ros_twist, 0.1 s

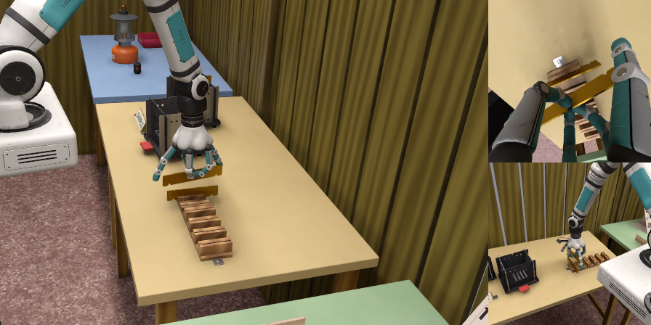R 491 61 910, 1 -9 -100, 5 -99 9, 2, tips 0 -7 131, 96 -31 142, 5 8 134, -6 8 134, -95 -31 142. Base. Camera -4 -1126 1637, 42 78 -47, 89 -45 7

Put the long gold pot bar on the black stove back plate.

twist: {linear: {x: 0.030, y: 0.153, z: 0.096}, angular: {x: 0.06, y: -0.01, z: 0.69}}
gripper: {position: 0.005}
thumb: {thumb_x: 0.000, thumb_y: 0.000, thumb_z: 0.000}
index: {index_x: 0.000, index_y: 0.000, index_z: 0.000}
middle: {middle_x: 0.000, middle_y: 0.000, middle_z: 0.000}
ring: {ring_x: 0.000, ring_y: 0.000, ring_z: 0.000}
little: {little_x: 0.000, little_y: 0.000, little_z: 0.000}
cmd_vel: {linear: {x: 0.000, y: 0.000}, angular: {z: 0.00}}
